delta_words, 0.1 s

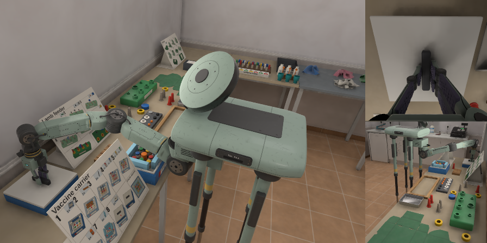R -579 873 838, 0 100 0, 31 0 95, 18. Base. Camera 949, 3 53 85, 100 -7 0

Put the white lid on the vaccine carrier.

R up 2 tipaway 0 close 10 B500500500
